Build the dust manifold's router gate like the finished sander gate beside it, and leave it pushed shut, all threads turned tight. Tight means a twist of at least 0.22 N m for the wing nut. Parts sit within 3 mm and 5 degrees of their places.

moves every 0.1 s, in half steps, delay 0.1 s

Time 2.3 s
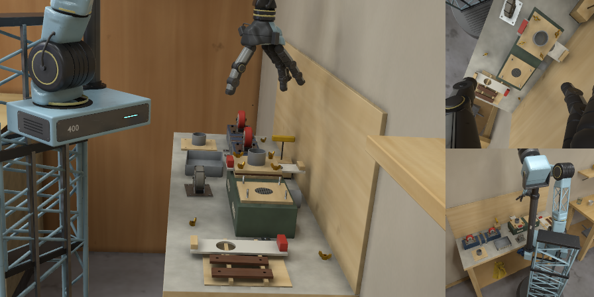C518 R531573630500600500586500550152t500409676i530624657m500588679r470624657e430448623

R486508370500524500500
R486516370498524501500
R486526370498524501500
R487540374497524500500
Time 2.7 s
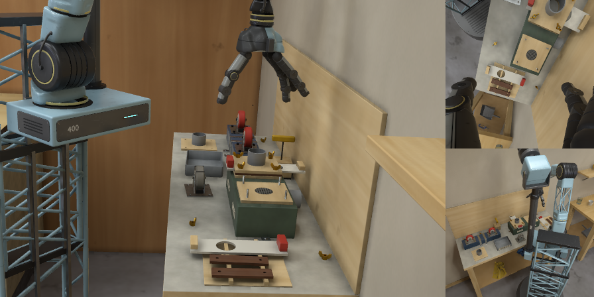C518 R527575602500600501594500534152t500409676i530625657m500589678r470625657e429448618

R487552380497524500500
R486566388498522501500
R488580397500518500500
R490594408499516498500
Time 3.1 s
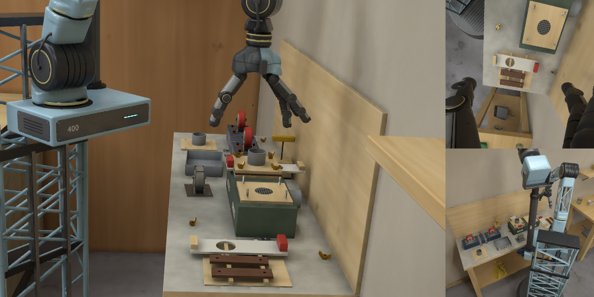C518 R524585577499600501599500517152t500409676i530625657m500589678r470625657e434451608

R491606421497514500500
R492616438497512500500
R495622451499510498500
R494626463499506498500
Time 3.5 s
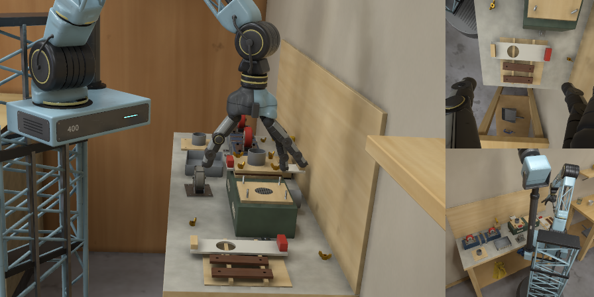C518 R522607560499600501600501506152t500409676i530625657m500589678r470625657e445460594

R495630473499504498500
R497628484
R499618493497502500500
R502596499
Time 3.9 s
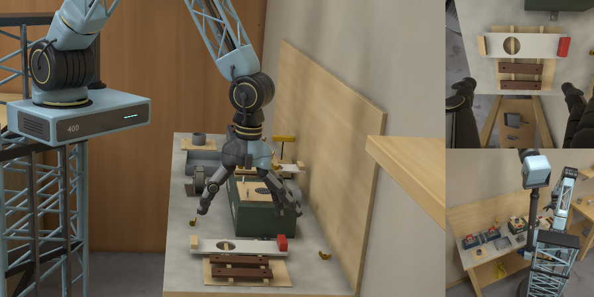C518 R521634553499600501600501502152t500409676i530625657m500589678r470625657e458473582

R503570503
R500540503
R498516501
hold
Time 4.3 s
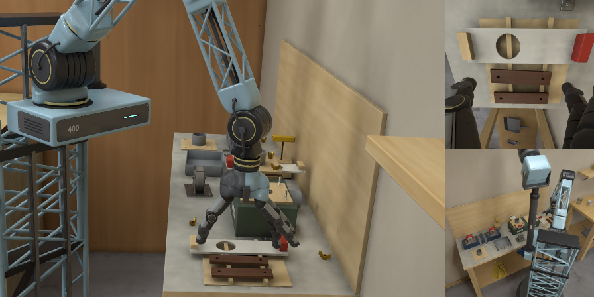C518 R521650552499600500600501502152t500409676i530625657m500589678r470625657e467482578

hold
R501500502
hold
R503512500
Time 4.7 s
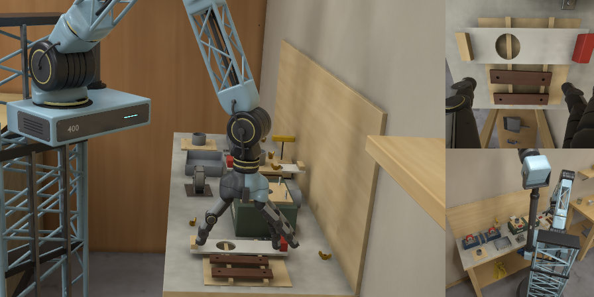C518 R521650552499600500600501502152t500409676i530625657m500589678r470625657e468482578

R506532498
R505548496
R503550497
R498536501
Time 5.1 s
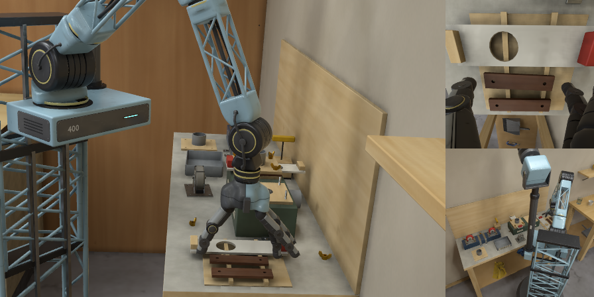C518 R522657552499600500600501502152t500409676i530625657m500589678r470625657e471486576

R498516501500498497500
hold
hold
hold
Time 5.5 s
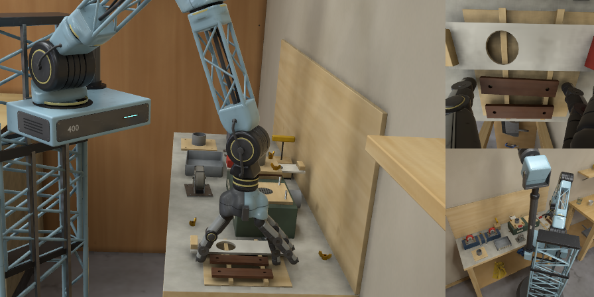C518 R522661552500600500600500503152t500409676i530625657m500589678r470625657e473489574

R500502500t500504500m500497500
Rt500507500m500493500
Rt500510500m500490500
Rt500506500m500499500
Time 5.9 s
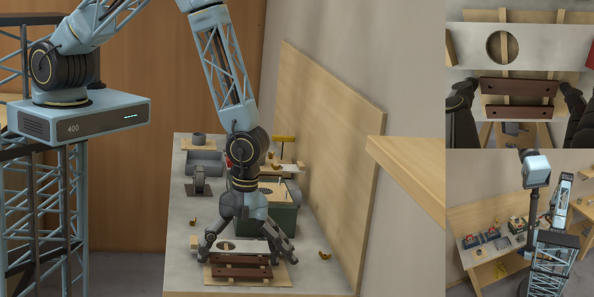C518 R522661552500600500600500503147t500414676i530625657m500584679r470625657e473489574

Rt500503501i500498502m500495501r500498502
Rt500497500i500501500m500500499r500501500
Rt500501499m500497499
Rt500503499m500497499
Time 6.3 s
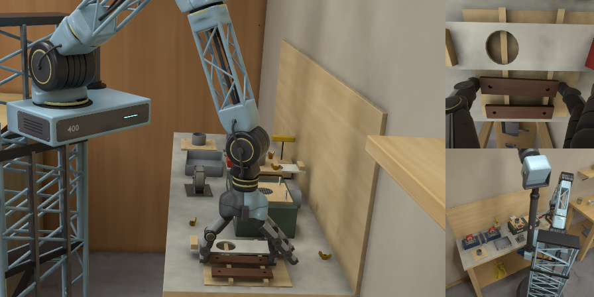C518 R522661552500600500600500503140t500416677i530625657m500579679r470625657e473489574

Rt500505500r500499500
Rt500502501i500499500m500495502
Rt500506502i500497503m500487503r500497502
R500498500t500511503i500493506m500479504r500495504
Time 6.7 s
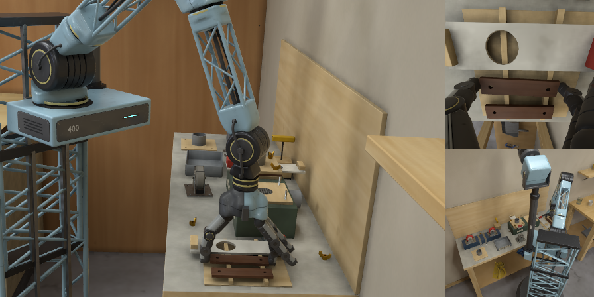C518 R522661552500600500600500503137t500418676i530622659m500579678r470621661e473489574

R500486500t500512503i500492506r500494505
R500468500t500514502i500491507m500480502r500494504
R500444503t500514503i500492506m500481502r500496503
R502424509i500492505r500496502
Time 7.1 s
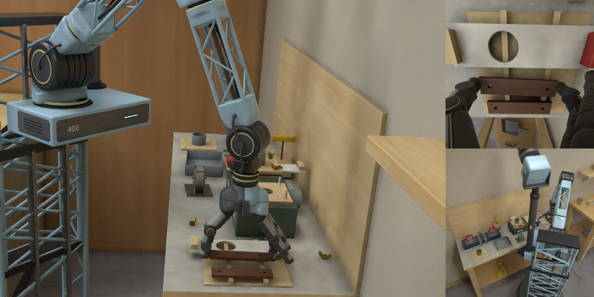C518 R522657552500600500600500503134t500419676i530614666m500576679r470612668e471487575

R507406523r500495503
R508398540
R512404566t500512502i500494503m500481502r500494504
R519418587i500493504m500482502r500494503
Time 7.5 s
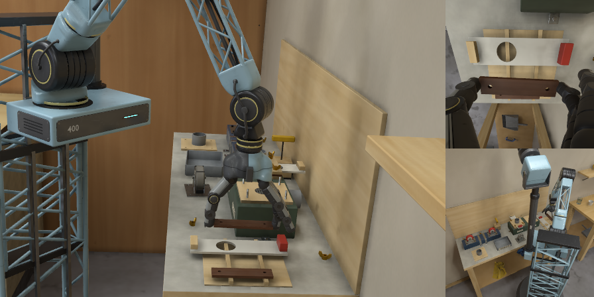C518 R523637558501600500600499502134t500419676i530606671m500576679r470607671e462475583

R522442602500498503500i500492504
R524460611i500494503m500483502r500498501
R525478618i500496502m500481503r500496502
R525488621t500512503i500496502m500480503r500496502
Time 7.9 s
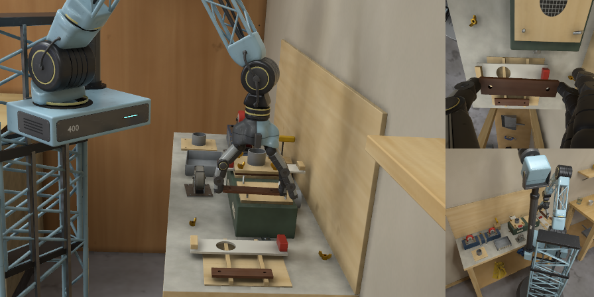C518 R528625580500600500600500503134t500419676i530598675m500577678r470601673e459466598

R527496621502498499500r500497501
R526500620r500498501
R525500618501498502500r500498501
R524500617501498502500
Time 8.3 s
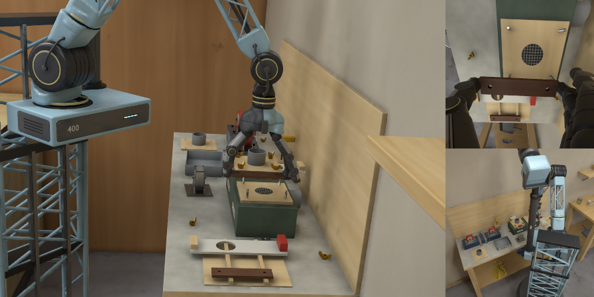C518 R534625606500600500600500504134t500419676i530595676m500577678r470598675e462464610

R522506602
R518512582502498499500
R510518552
R505522525
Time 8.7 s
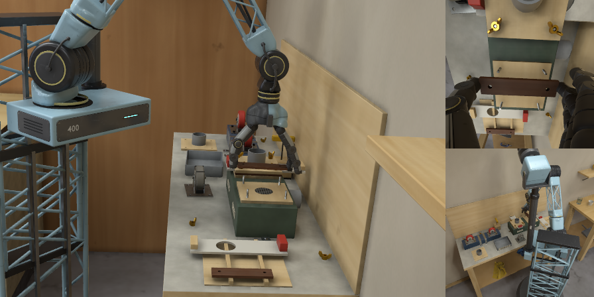C518 R538626626500600500600500505134t500419676i530595676m500577678r470596676e467465620

R502516509
hold
hold
hold
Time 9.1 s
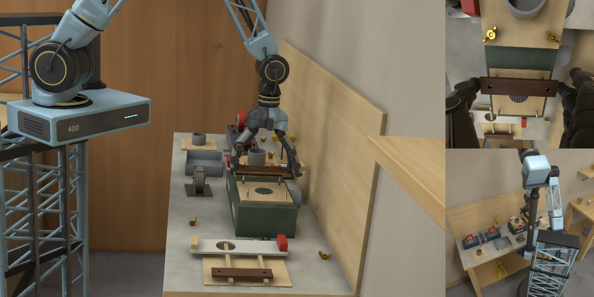C518 R539629628500600500600500505134t500419676i530595676m500577678r470596676e470467622

R499500498
hold
R499500498
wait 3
R500502500
R500506500
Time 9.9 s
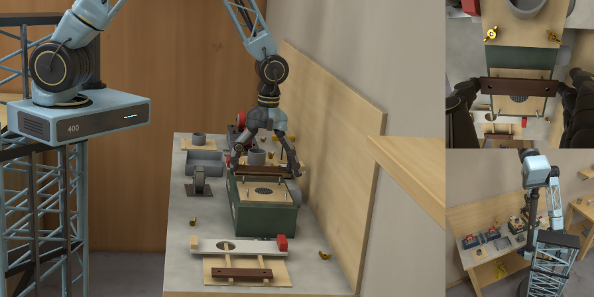C518 R539629628500600500600500505134t500419676i530595676m500577678r470596676e470467621

R500510500499500498500
R501512502
R501510502497500500500
R502510499
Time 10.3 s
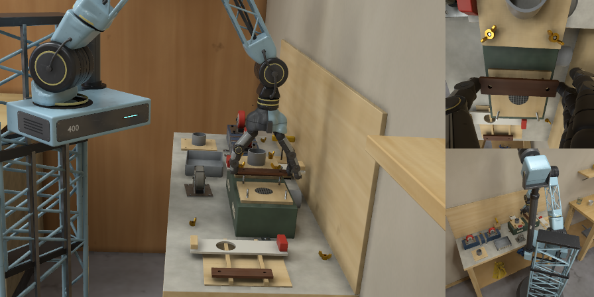C518 R539631628501600500600499505134t500419676i530595676m500577678r470596676e471468622

R500510500
R500512500
R500512500
R500512500
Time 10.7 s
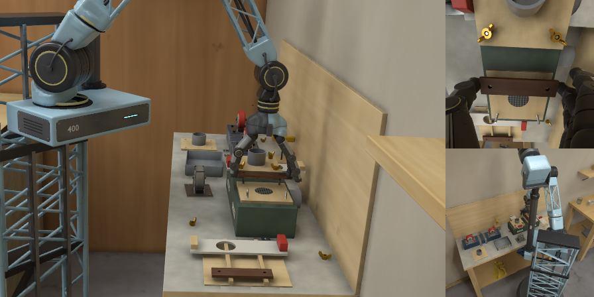C518 R539634628501600499600499505134t500419676i530595676m500577678r470596676e473469623

R500510500
R498510501
R500510500
R500512500
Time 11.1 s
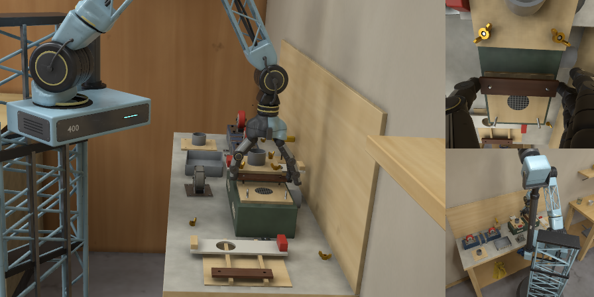C518 R539636628501600499600500505134t500419676i530595676m500577678r470596676e475470623

R500512500
R498510501
R498510501
R500512500
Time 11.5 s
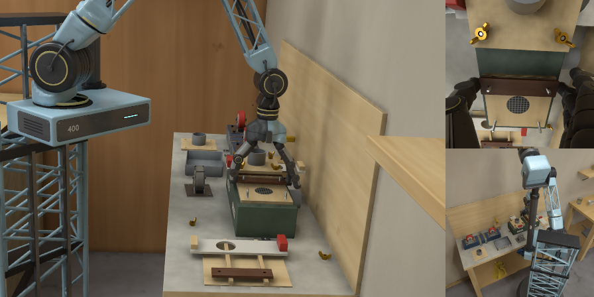C518 R539639628501600499600499505134t500419676i530595676m500577678r470596676e476472623

R500512500
R500510500
R500500500
R500498500
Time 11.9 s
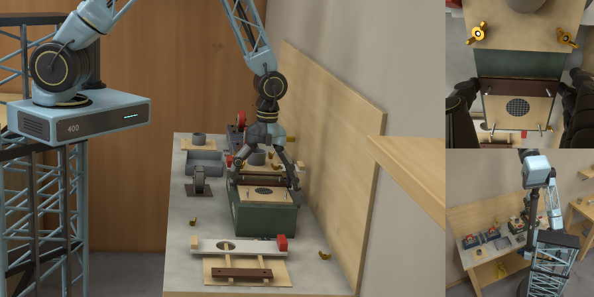C518 R539640628501600499600499506134t500419676i530595676m500577678r470596676e478473623

hold
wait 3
Rt500512502m500483502r500499500
R499498498t500505501m500492501
Rt500499500m500500501r500501500
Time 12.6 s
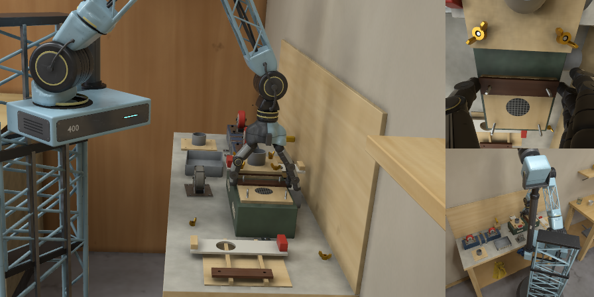C518 R539640628501600499600499506134t500419676i530595676m500577678r470595676e477473623

Rm500501500r500501500
Rt500499500
R500496500t500499500
R498482501t500498500m500501500
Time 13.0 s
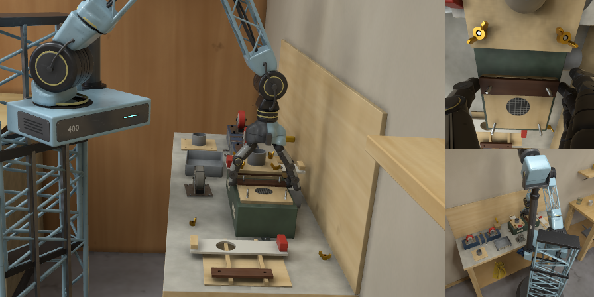C518 R539640628501600499600499505138t500417676i530595676m500579678r470596676e477473623

R499464496t500495501i500505497m500507500r500505497
R495448470t500492501i500517491m500511500r500515491
R489444438t500493500i500517491m500508500r500517490
R483462404i500516490r500516490
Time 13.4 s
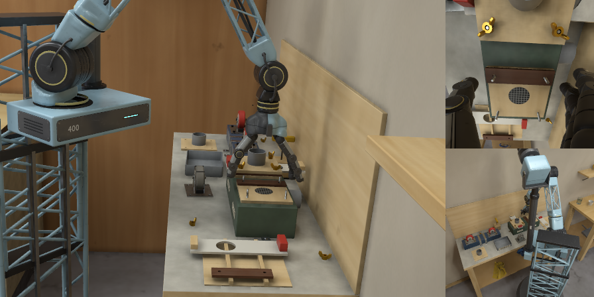C518 R538632624501600499600499505152t500410677i530605672m500588678r470604672e472469622

R479484383t500500499i500511492r500515489
R479498374i500509493r500511491
R479500371i500509492r500508493
R477500372500500500500i500506494
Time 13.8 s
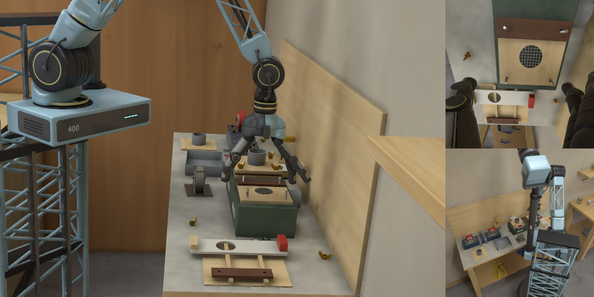C518 R534628600501600499600499506152t500409676i530619662m500589678r470621660e465466610

R480500372r500502498
R480500372500500500500i500505496
R479502374
R479506374
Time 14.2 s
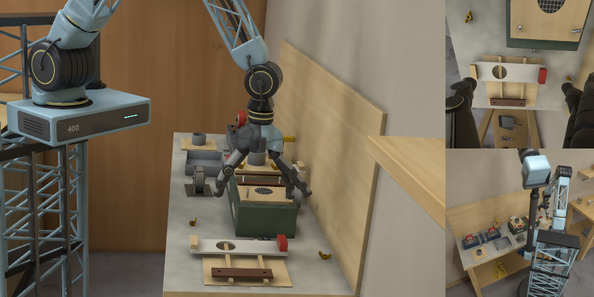C518 R529628573501600500600499506152t500409676i530620661m500589678r470624657e461468596

R478514376i500504496
R479534381
R482554389500500500500
R487574417i500504496
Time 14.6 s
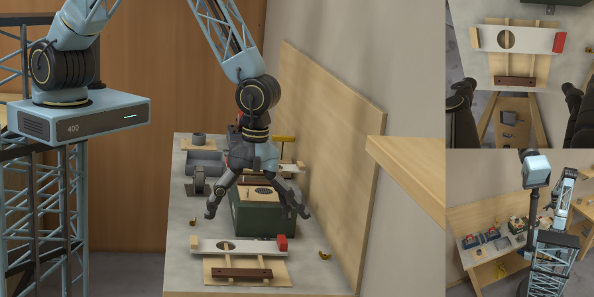C518 R525633547500600500600500506152t500409676i530622660m500589678r470624657e459473581

R491584447i500503497
R495574475
R499554493
R500528500
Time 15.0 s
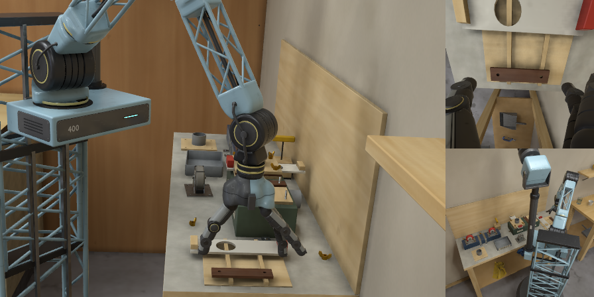C518 R523649537500600501600500506152t500409676i530621661m500589678r470624657e463485569

Ri500503497
hold
hold
Ri500503497
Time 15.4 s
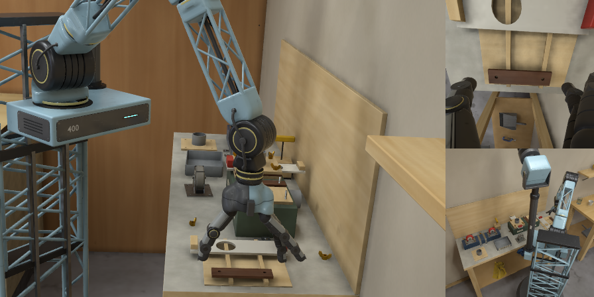C518 R523651537501600500600499506152t500409676i530619662m500589678r470624657e465487569

hold
R501498502i500503497
Ri500503497
Ri500503497
Ri500503497
Ri500504496
hold
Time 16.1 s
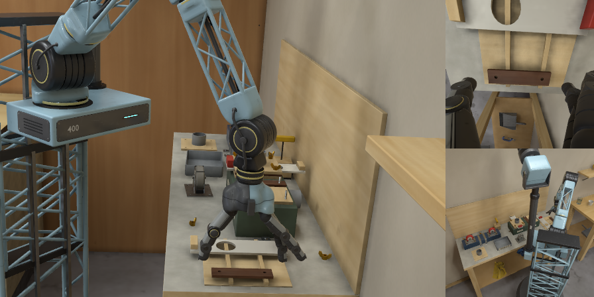C518 R523651537501600500600499506152t500409676i530615665m500589678r470624657e465486569

R500510500i500506495
R500528500
R500544500
R500548500i500505496
R497536500i500505496
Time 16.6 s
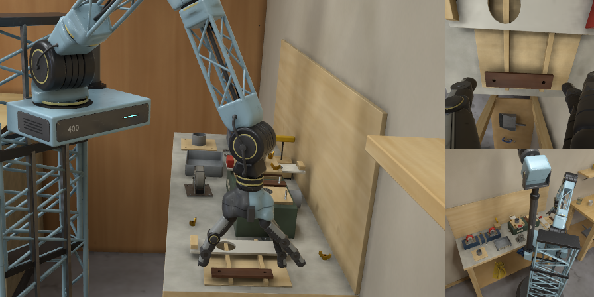C518 R523656537500600500600500506152t500409676i530618663m500589678r470624657e468490567

R497516500i500505496
Ri500505496
hold
R500500500
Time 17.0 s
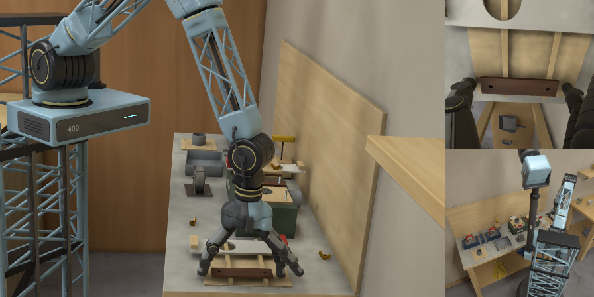C518 R523661537501600500600500506152t500409676i530623659m500589678r470624657e470493566

Rt500504500m500496500
R500502500t500508500m500493500
Rt500511500m500490500
Rt500503501m500499501
Rt500504502i500500499m500493502r500498502
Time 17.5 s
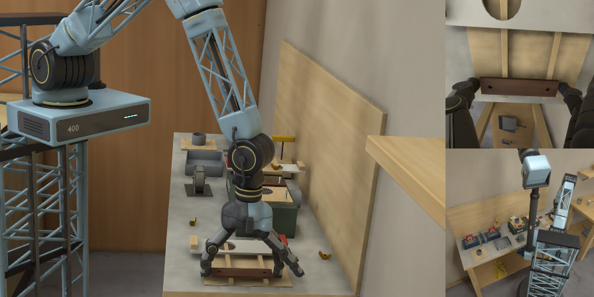C518 R523661537501600500600499506139t500418676i530623659m500580678r470624657e470493566

Rt500499500i500502498m500498500r500501500
Rt500502499m500498499
Rt500500499m500502499
Rt500505501i500501499m500493502r500496503
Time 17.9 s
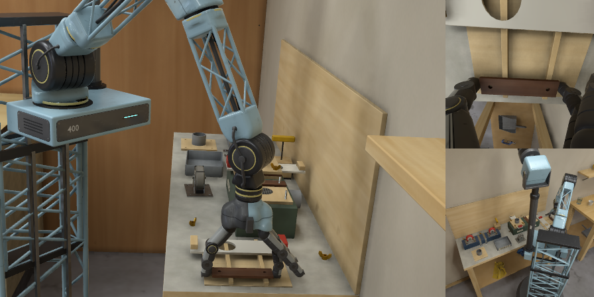C518 R523661537501600500600499506138t500418676i530621660m500580678r470625657e470493566

Rt500509503i500497503m500485504r500493506
Rt500513503i500493506m500479503r500493506
Rt500513502i500492506r500492506
R500492500i500492506m500482502r500492506
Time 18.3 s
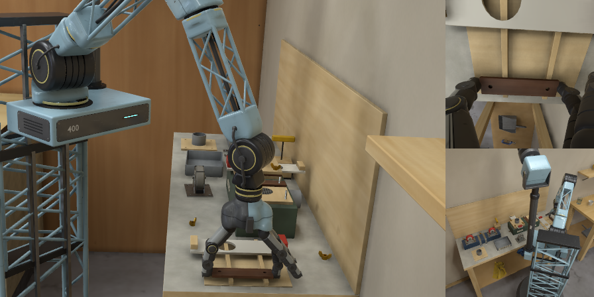C518 R523661537501600500600499506134t500419677i530617664m500577679r470619662e470493566

R500478500i500493505r500492506
R498456501i500493505r500492505
R500434506r500492505
R504412517i500497502m500481503r500492505
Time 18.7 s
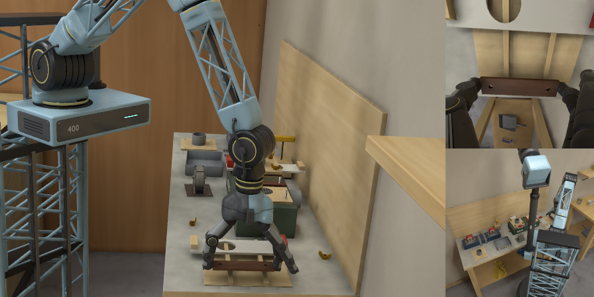C518 R523655537501600500600499506134t500420676i530609670m500578679r470609669e468490567

R510398533i500500499r500492505
R515400558501500502500i500501499r500492504
R521416582i500499500r500495502
R526438601i500494503r500497501
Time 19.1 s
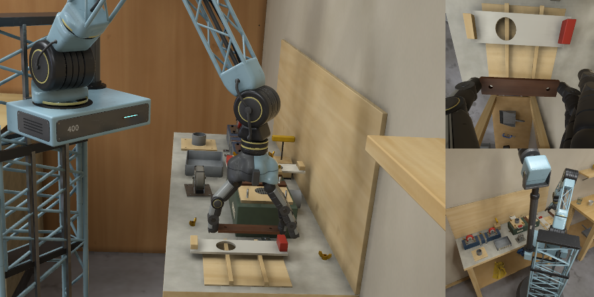C518 R525634546501600500600499506134t500420676i530607670m500578679r470599675e460477577

R529460614i500494503r500496501
R532478620i500494503
R533492622i500495503r500497501
R532500620i500495502
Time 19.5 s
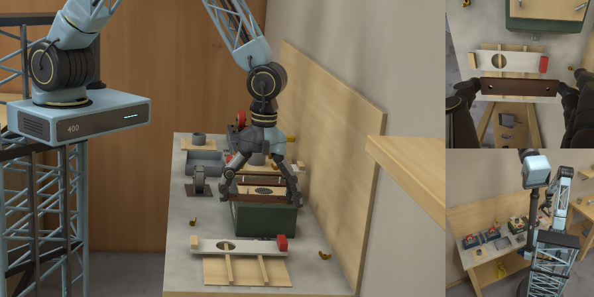C518 R532627570500600500600500506134t500420676i530601674m500578679r470595676e460469591

R532502620
R528502610
R524506595500500500500i500498501
R517514569
